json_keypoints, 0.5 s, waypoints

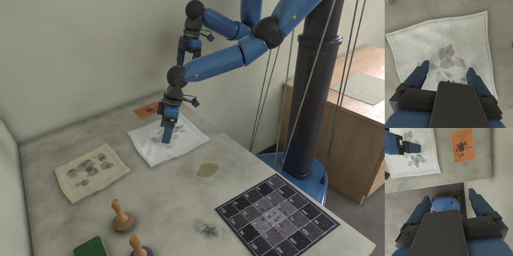R 446 -203 1047, 31 1 -95, 3 -100 0, 94. L 653 -50 906, 31 -14 -94, -42 -91 0, 94. Camera 949 704 1478, -39 -72 -58, -84 54 -10
{"right": {"points": [409.6, -204.8, 1160.7, 444.5, -146.3, 1046.6, 448.4, -260.3, 1046.4]}, "left": {"points": [616.2, -33.2, 1018.9, 629.2, -102.1, 906.1, 677.3, 1.2, 906.0]}}

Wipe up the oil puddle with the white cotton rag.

{"right": {"points": [408.9, -204.8, 1160.9, 443.9, -146.3, 1046.9, 447.8, -260.2, 1046.6]}, "left": {"points": [615.3, -32.5, 1008.4, 628.4, -101.5, 895.6, 676.7, 1.8, 895.6]}}
